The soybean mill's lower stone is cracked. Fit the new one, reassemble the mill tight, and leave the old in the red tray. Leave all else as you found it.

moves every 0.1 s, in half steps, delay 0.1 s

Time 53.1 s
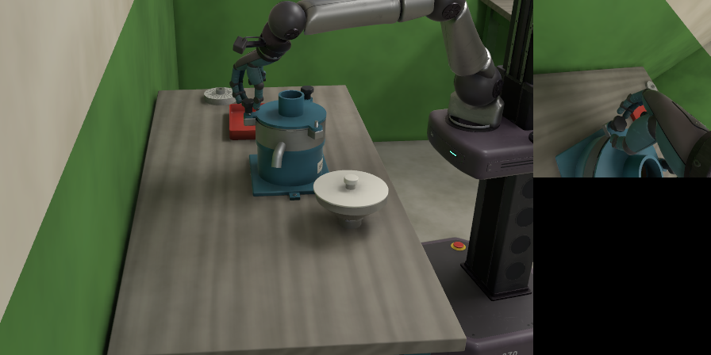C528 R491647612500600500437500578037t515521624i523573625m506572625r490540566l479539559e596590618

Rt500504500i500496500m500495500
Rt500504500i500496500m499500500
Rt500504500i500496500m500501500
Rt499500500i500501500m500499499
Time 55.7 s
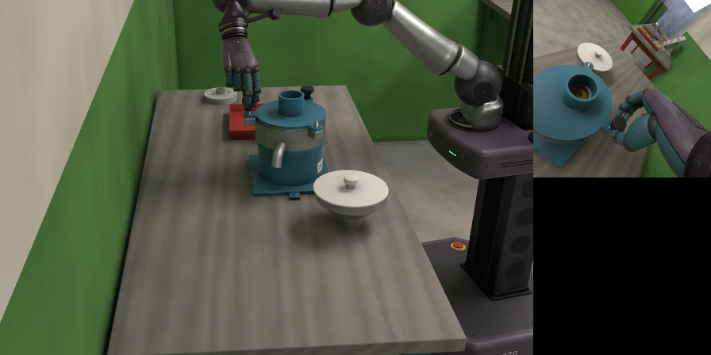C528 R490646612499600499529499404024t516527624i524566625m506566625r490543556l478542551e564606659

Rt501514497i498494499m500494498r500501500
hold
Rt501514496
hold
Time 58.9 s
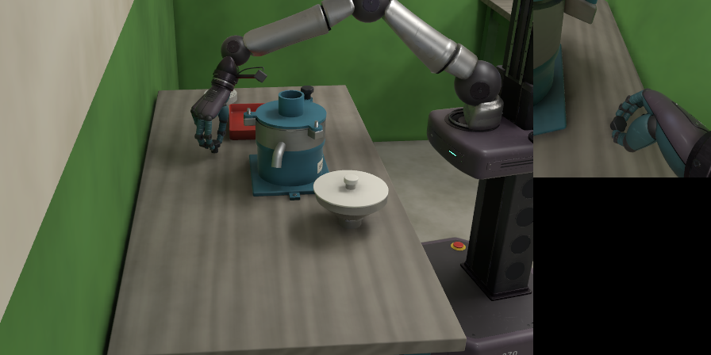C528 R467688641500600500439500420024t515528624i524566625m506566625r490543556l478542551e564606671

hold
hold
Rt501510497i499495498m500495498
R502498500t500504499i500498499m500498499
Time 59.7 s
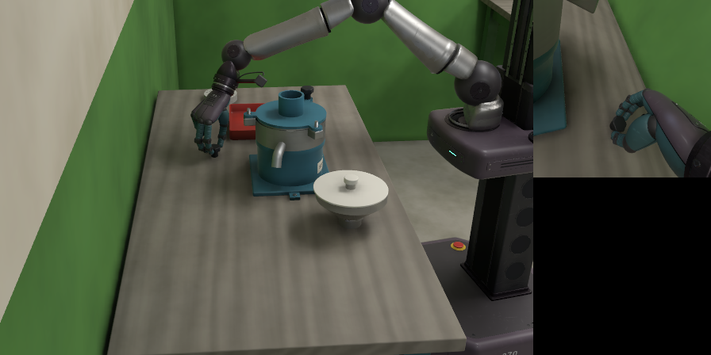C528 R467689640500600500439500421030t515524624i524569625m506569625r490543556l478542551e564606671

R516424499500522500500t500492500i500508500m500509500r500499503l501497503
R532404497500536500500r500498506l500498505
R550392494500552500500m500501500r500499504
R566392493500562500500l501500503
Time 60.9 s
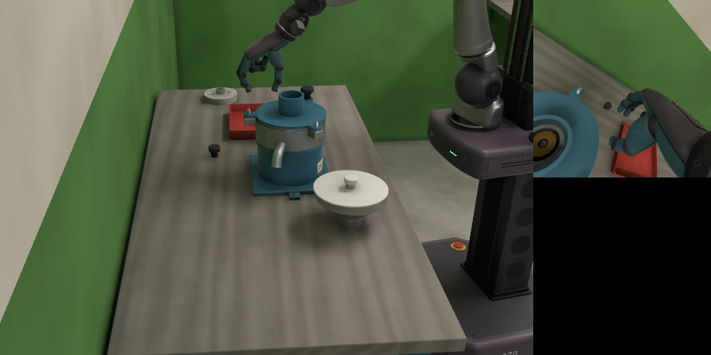C528 R500647637500600500401500511048t515516624i524578625m506578625r490540566l479539559e611573648

R612454493502570500500
R610470493502562500500
R592500494502550500500
R568528495502538500500
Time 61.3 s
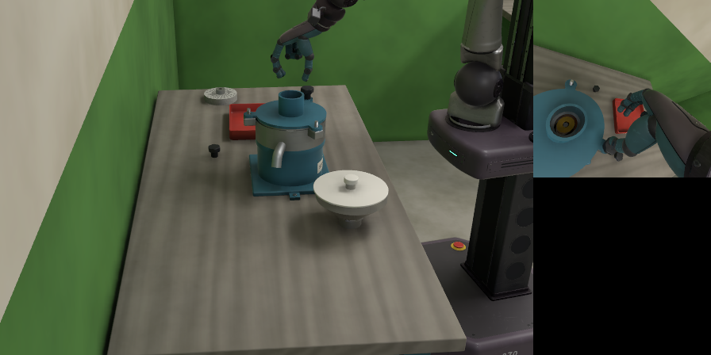C528 R519639636499600499413500549048t515516624i524578625m506578625r490540566l479539559e627569650

R538548496502524498500
R518550497
R506536500
R502518502
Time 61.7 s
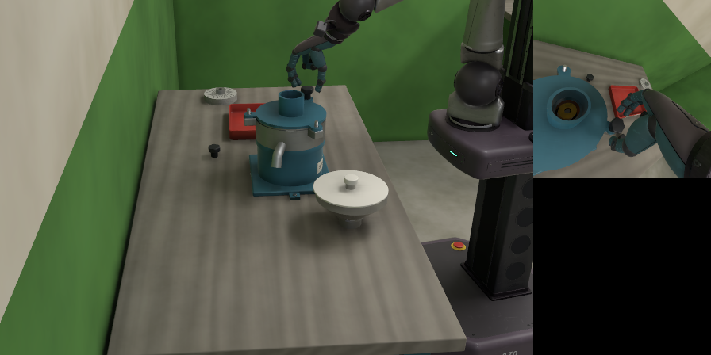C528 R525647635500600500420500560048t515516624i524578625m506578625r490540566l479539559e629569651

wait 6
R500498502
hold
hold
hold
R489498527
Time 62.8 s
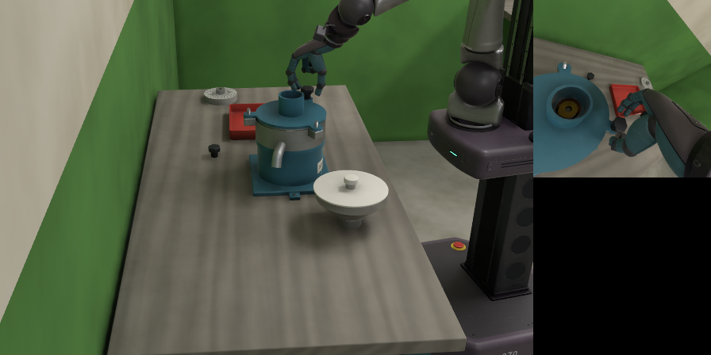C528 R525648636500600500420500560048t515516624i524578625m506578625r490540566l479539559e628569650

R478500545
R474500551
R478500541
R477500531t499509500
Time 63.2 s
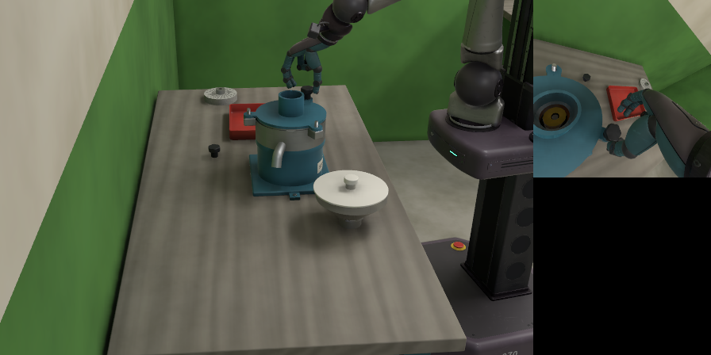C528 R522648641501600500420501560058t516505624i524578625m506578625r490540566l479539559e627569649

R473500521t500514500
R470500507t504517501
R472500493t508517501
R477500481t511514500
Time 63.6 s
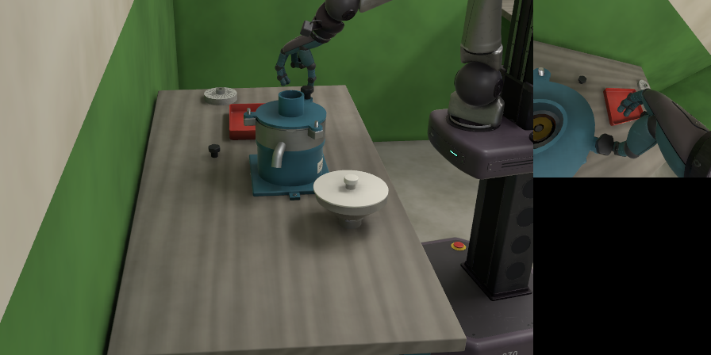C528 R518648645501600500420500560049t507514624i524578625m506578625r490540566l479539559e625569648

R485500471t511507500
R497500468t510500500
R509500472t506495501
R519498479t502492501
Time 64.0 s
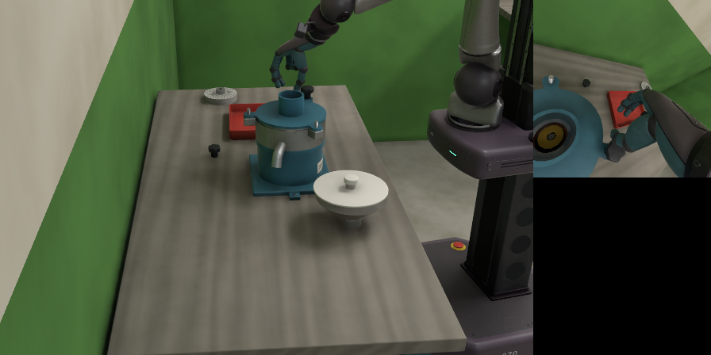C528 R516648640500600500420500560036t519527623i524578625m506578625r490540566l479539559e622570645

R526498489t499490501
R528500501t496488501
R531500511t492487501
R525500521t490488500
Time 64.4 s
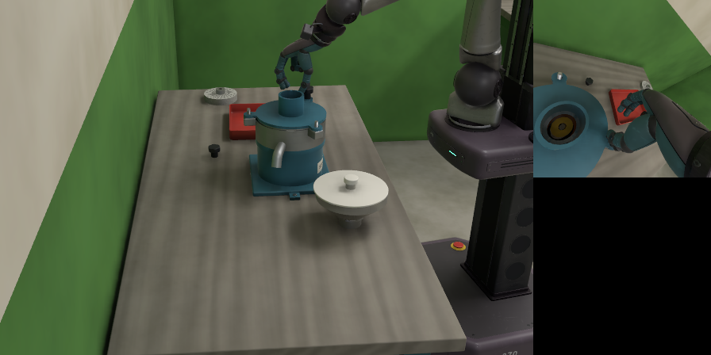C528 R519648638500600500420500560042t525521624i524578625m506578625r490540566l479539559e624570646

R519500531t488491500
R508500536t487497500
R496500536t486504500
R483500529t490510500
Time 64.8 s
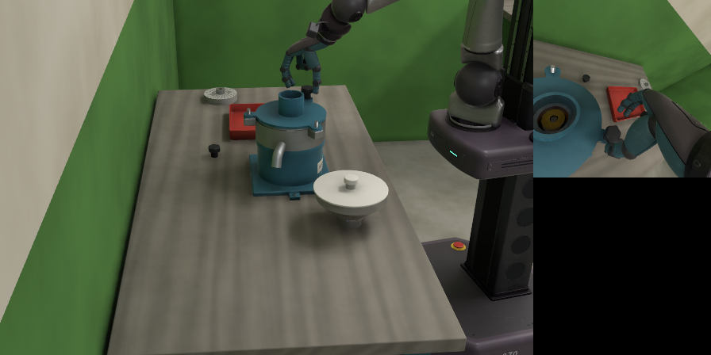C528 R522648641500600500420500560060t516503624i524578625m506578625r490540566l479539559e627569649

R477498519t495513500
R472498505t501513500
R474498493t505511500
R479498483t508509500
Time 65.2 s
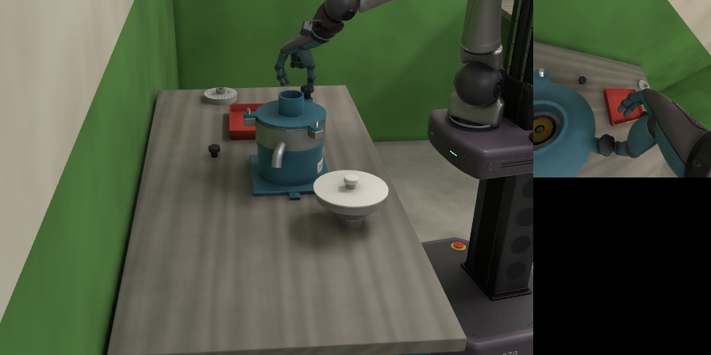C528 R518648644501600500420500560050t504513623i524578625m506578625r490540566l479539559e625569648

R485498475t511506500
R497500470t512501501
R507500470t512495501
R519502475t509490502
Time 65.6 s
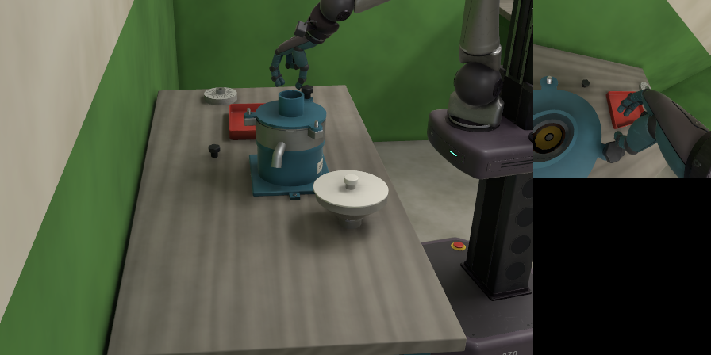C528 R515648641500600500420500560035t513528622i524578625m506578625r490540566l479539559e622570645

R527502485t506486502
R532502497t501484502
R530502509t496483502
R525500521t492487501
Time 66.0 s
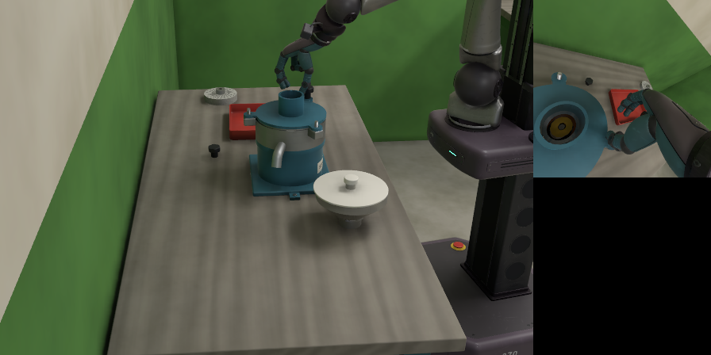C528 R519648638500600500420500560044t525519624i524578625m506578625r490540566l479539559e624570646

R517500529t491491500
R508500534t489497500
R496500534t488504500
R485500529t490509500
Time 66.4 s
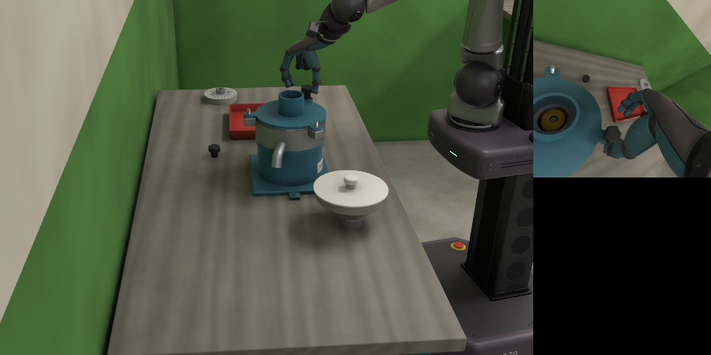C528 R522648641500600500420500560062t518502624i524578625m506578625r490540566l479539559e627569649

R477498519t494514500
R472498507t499516500
R472498495t504516500
R477498483t509514500e483508473
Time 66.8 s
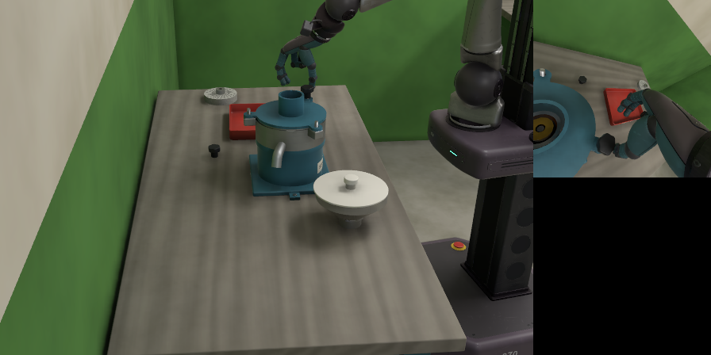C528 R518648644501600500420500560053t504510623i524578625m506578625r490540566l479539559e625569648

R485498475t512510500
R497500468t513503501
R507500470t512496502
R517502475t509491502
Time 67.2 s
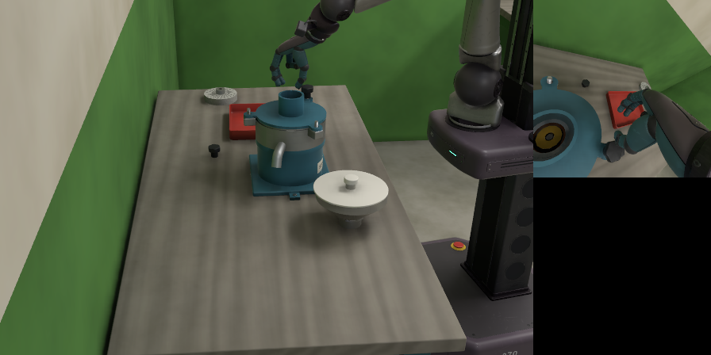C528 R516647641500600500420500560034t513529622i524578625m506578625r490540566l479539559e623570644

R525502485t506487502
R530502497t501485502
R530502507t496484502
R523500511t493487501
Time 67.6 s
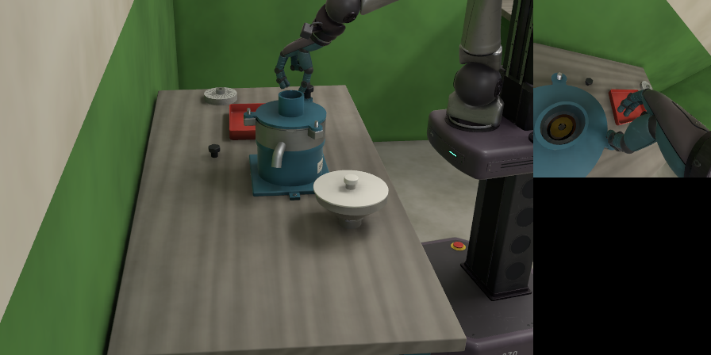C528 R519648638500600500420500560043t525520624i524578625m506578625r490540566l479539559e625570645

Rt491491501
Rt490496500
Rt488501500
R502500506t490504499
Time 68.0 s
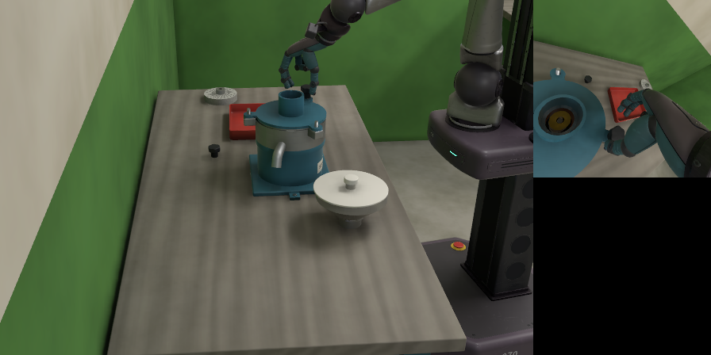C528 R521648638500600500420500560057t519507625i524578625m506578625r490540566l479539559e626569647

Rt492507499
Rt494509499
Rt495511499
Rt497512499
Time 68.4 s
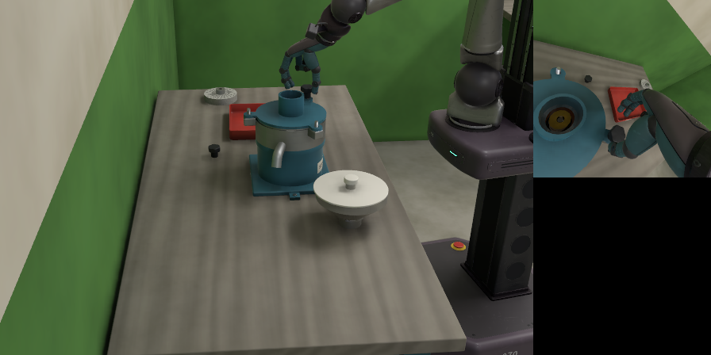C528 R521648638500600500420500560056t513507624i524578625m506578625r490540566l479539559e626569647

Rt498513499
Rt499514499
R501498514t500515499
R503498522t500516499
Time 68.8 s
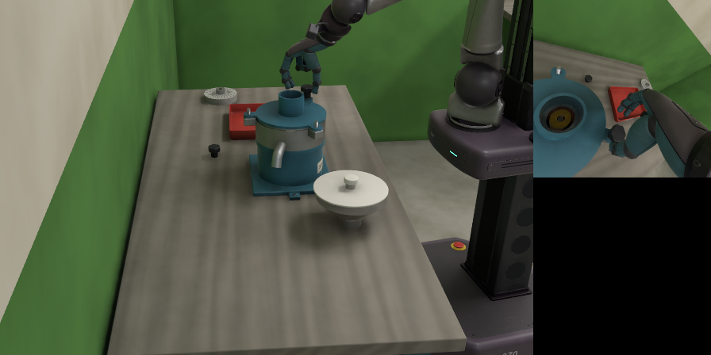C528 R522648638500600500420500560055t512509624i524578625m506578625r490540566l479539559e627569647

R501496532t501517499
R494496534t501519499
R483496531t503520499
R475498521t506518499
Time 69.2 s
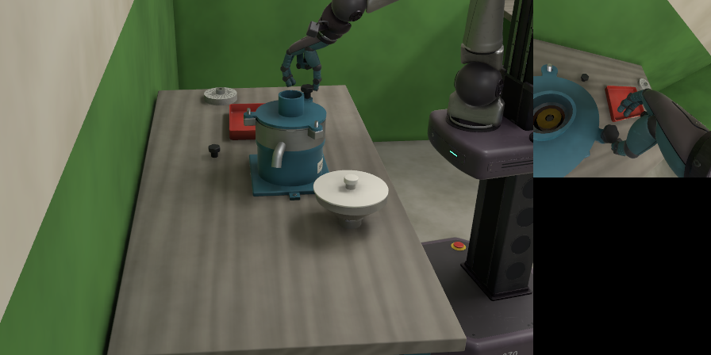C528 R522648643501600500420500560049t508514624i524578625m506578625r490540566l479539559e627569649

R470498507t509512499
R472500495t508504499
R477498485t506498500
R485498479t503494501
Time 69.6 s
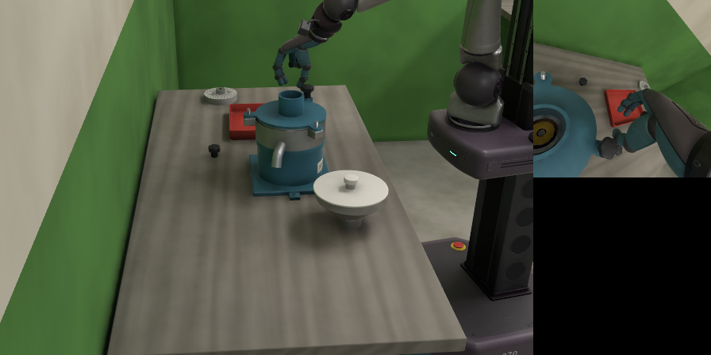C528 R517648643500600500420500560034t516529623i524578625m506578625r490540566l479539559e624570646

R497498476t500490502
R507498476t499489502
R517500481t498487502
R527500487t497485501
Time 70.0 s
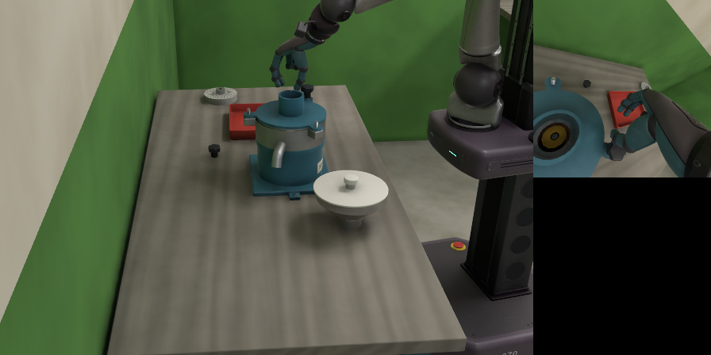C528 R516647639500600500420500560037t519527623i524578625m506578625r490540566l479539559e623571644

R532502497t495483501
R534502508t491482501
R529500521t488485500
R521502531t486491499
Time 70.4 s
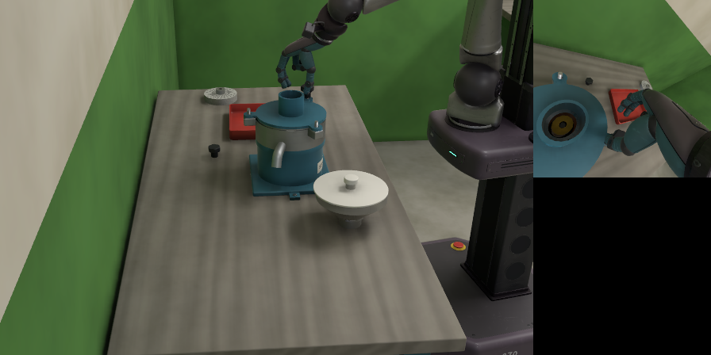C528 R520647638500600500420500560053t522510625i524578625m506578625r490540566l479539559e625570646

R508500534t488500499
R493500532t494505500
R483498523t499507500
R477498515t502508500
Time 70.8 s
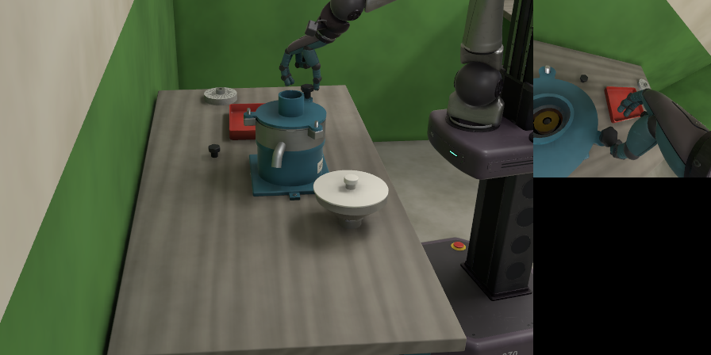C528 R521648643500600500420500560057t508506624i524578625m506578625r490540566l479539559e627569649

R474498503t504509500
R474498491t507511501
R477498481t511511501
R487500471t514508501
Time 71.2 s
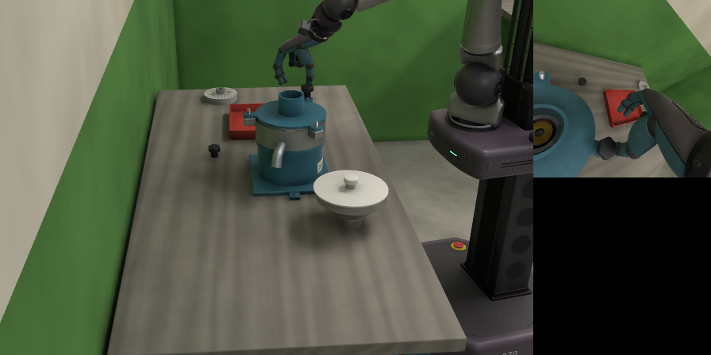C528 R517647644500600500420500560049t503514623i524578625m506578625r490540566l479539559e624570646

R498500466t515503501
R511500467t514496502
R516502465t510491502
R516502459t505487502
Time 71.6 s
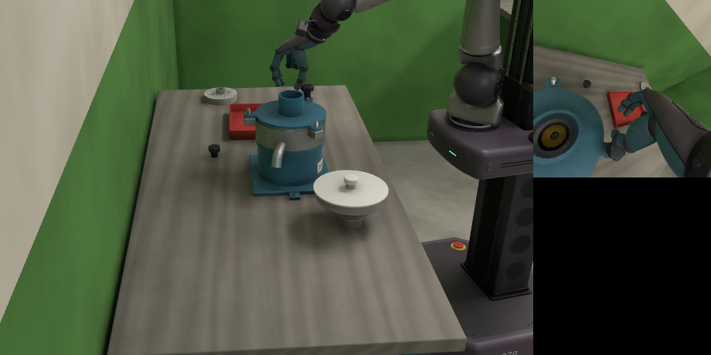C528 R516647639500600500420500560036t520527623i524578625m506578625r490540566l479539559e623570644

R520502463t500487501
R527500481t495494500
R536500500t493499500
R543496512
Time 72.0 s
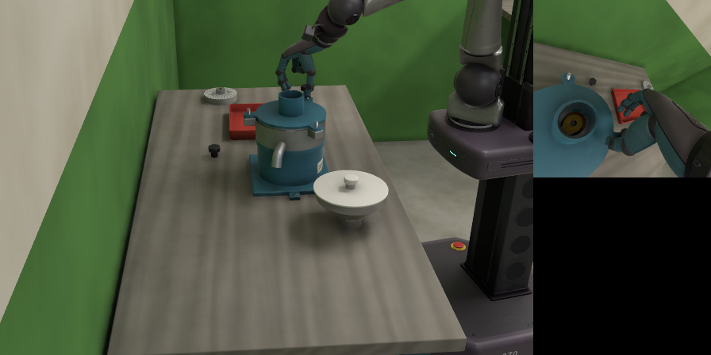C528 R520648634500600500420500560049t520514625i524578625m506578625r490540566l479539559e624570644

R537496514500518500500t497502500
R523496511500548500500
R510500506500558500500
R502500500500542500500
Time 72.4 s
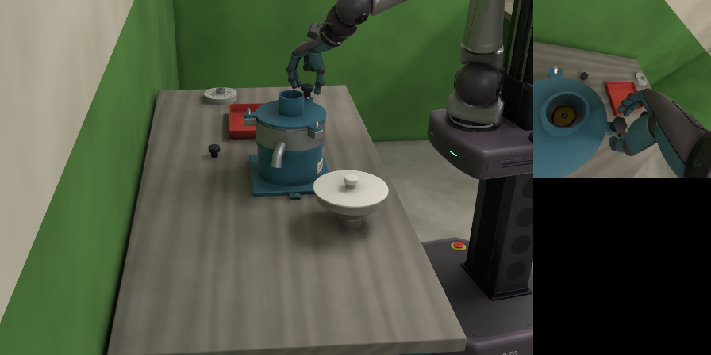C528 R525647636500600500431500572048t515515625i524578625m506578625r490540566l479539559e627569647

hold
hold
R502498504
hold
hold
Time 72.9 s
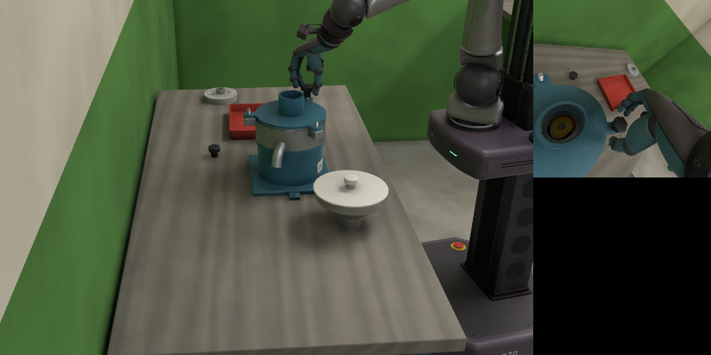C528 R525647636500600500441500580048t515515625i524578625m506578625r490540566l479539559e625571642

hold
Rt500505500i500495501m500495500
hold
Rt500505500i500495500m500495500
Rt500505500i500494500m500495500
Rt500505500i500494500m500495500
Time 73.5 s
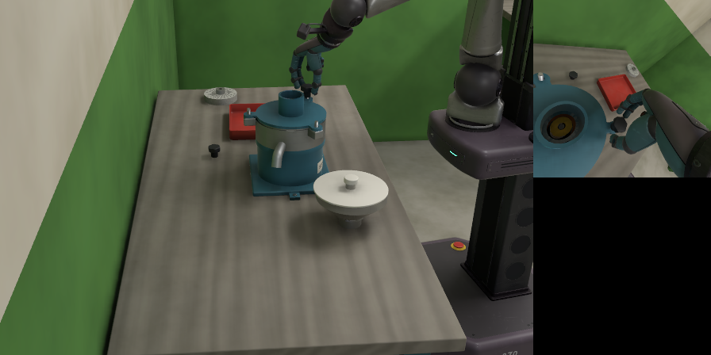C528 R525647636500600500441500580038t515520625i524573626m506573625r490540566l479539559e625571642

Rt500505500i500494500m500495500
Rt500505500i500494500m500495500
Rt500506500i500494500m500495500
Rt500505499i499497499m500498499
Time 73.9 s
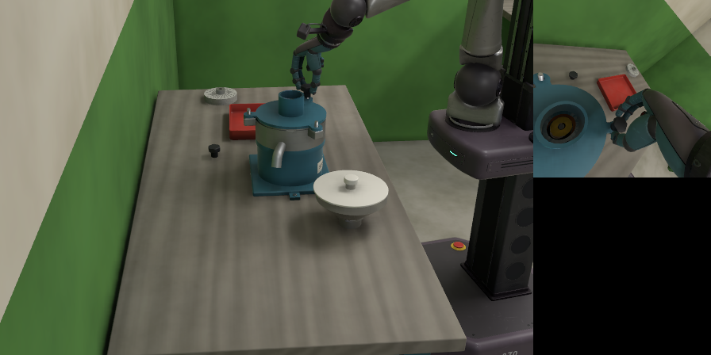C528 R525647636500600500441500580027t515525625i524566626m506568626r490540566l479539559e625571642

Rt501513496i499494498m500495497r500500497l500501498
Rt501521493i498491497m500491496l501500497
Rt502522493i498489497m500490496r500500497l501501497
R502498502500478500500t502522493i498488496m499489496r500500497l501501498
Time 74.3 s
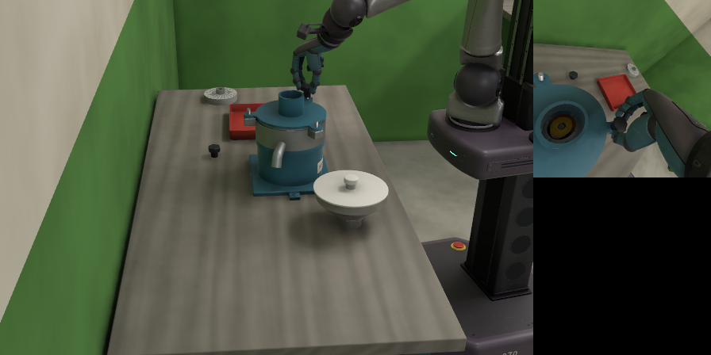C528 R525647636500600500441500580024t515527624i524565626m506567625r490540564l479539557e625571642

R502498504500436500500r500500497l500500498
R502498504500404500500r500500497l500500498
R502498502500390500500r500500497l500500498
R502498502500394500500
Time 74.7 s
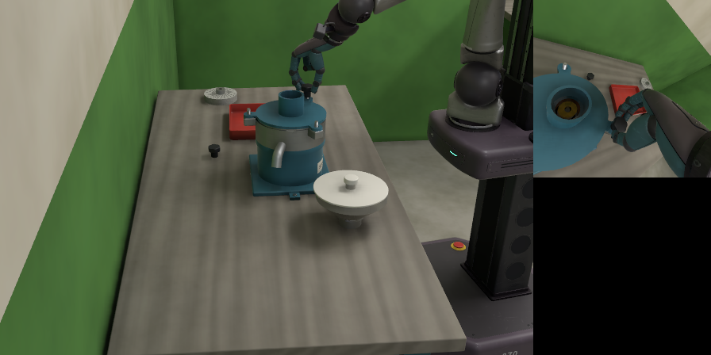C528 R525647636501600500415501553023t516527624i524565625m505566625r490540560l479540554e629569650

R502498502498404502500t501522493r500501497l500501498
R502498502498414502500
R500498504498422502500
R500496504500424502500r499501499l500501499
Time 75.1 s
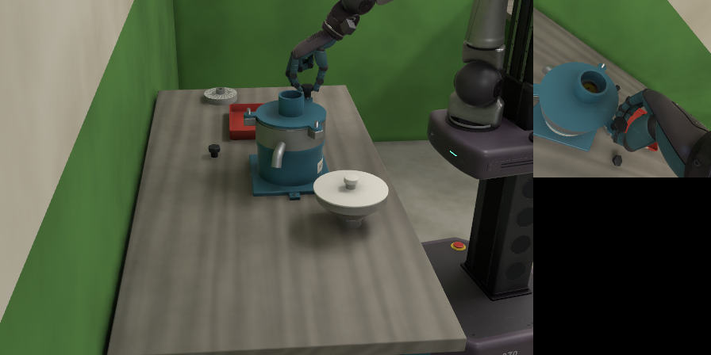C528 R525647636501600500400501499023t515527624i524565625m505566625r490541557l478541552e634568659

R500496504500424500500
R500496502500424500500
R500498502498422500500r500501499
R500496502498412502500
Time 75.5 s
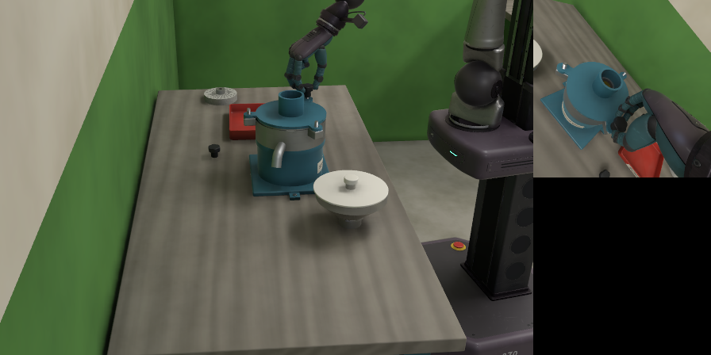C528 R526647636501600501410501456023t515527624i524565625m505566625r490542556l478542551e633568658

R500496502496400502500
R498496502498388500500e402518458
R498496502498380500500
R498496502498374500500
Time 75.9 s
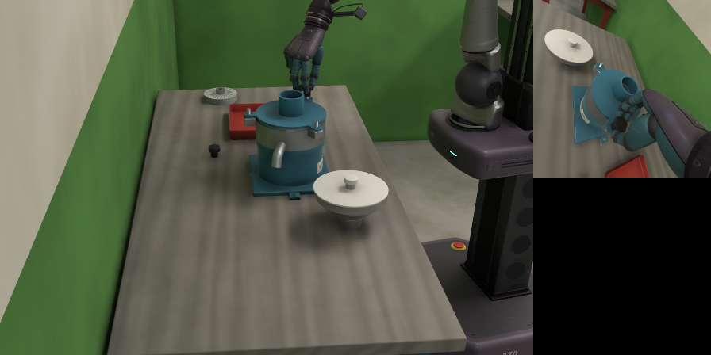C528 R525647636500600501451501413023t515527624i524565625m505566625r490543556l478542551e622569652

R500498502496372500500
R500498502498372498500
R500498502498376498500
R500498502498410498500
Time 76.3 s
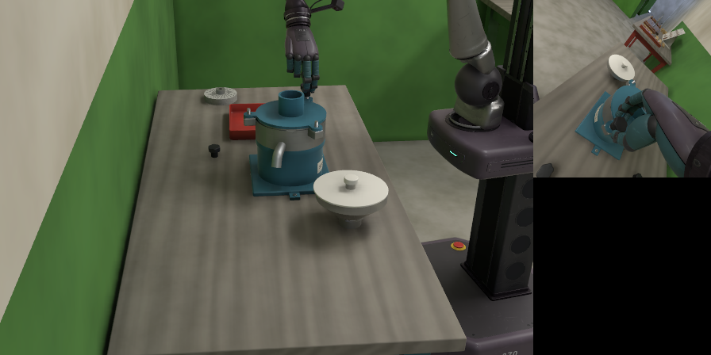C528 R525646636499600501524501403023t516527624i524565625m505566625r490543556l478542551e602575648

R500498502498450498500e458522492
hold
hold
hold
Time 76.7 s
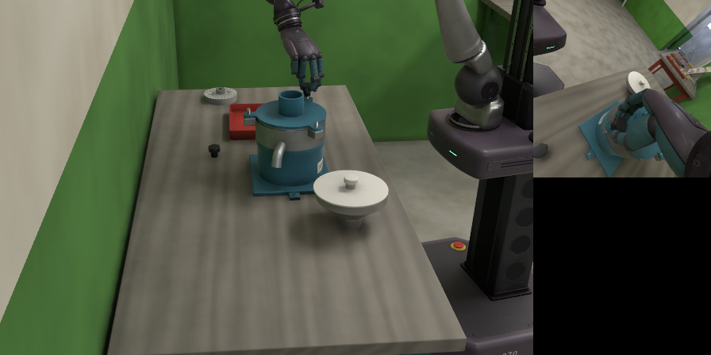C528 R525646636500600500552500415023t515527624i524565625m505566625r490543556l478542551e593580647

hold
R502480500
R502464504500502500500
R505458516500510500500t500522493r500501500
R508470534500522500500
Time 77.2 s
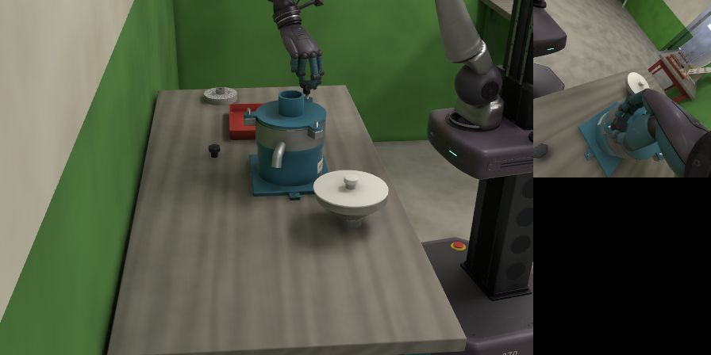C528 R525644636500600500552500415023t515527624i524565625m505566625r490543556l478542551e594580647

R513500559500540500500
R518530579500558500500
R520552589500572500500
R520560589500578500500
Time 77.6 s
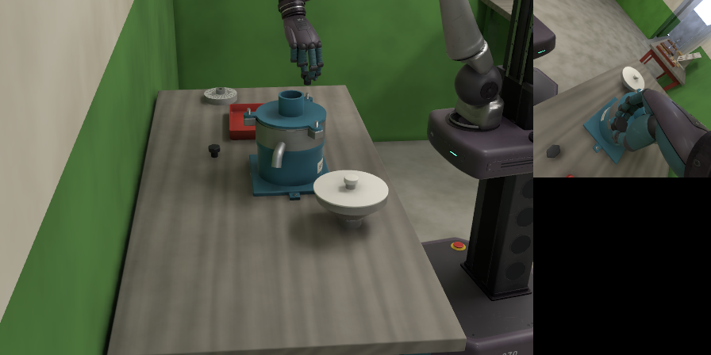C528 R526643644500600500533500406023t514527624i524565625m505566625r490543556l478542551e598577650

R518564583500580500500e539484510
R518564577500582500500e536486506
R517564571500582502500e534488504
R515566569500582502500
